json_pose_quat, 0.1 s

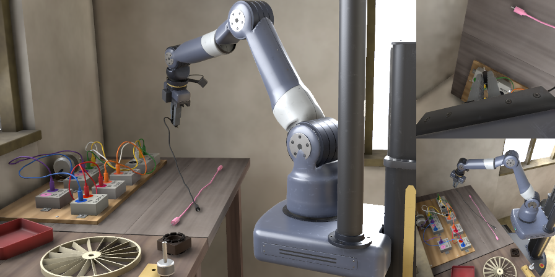R 615 -247 170, 24 -21 -95, -79 52 -32, 11. Base. Camera -314 1203 458, 48 -86 -20, -88 -48 -4
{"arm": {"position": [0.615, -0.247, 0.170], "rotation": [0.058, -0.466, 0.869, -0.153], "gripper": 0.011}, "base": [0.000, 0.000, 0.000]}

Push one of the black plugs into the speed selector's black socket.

{"arm": {"position": [0.634, -0.225, 0.172], "rotation": [0.109, -0.418, 0.894, -0.120], "gripper": 0.000}}
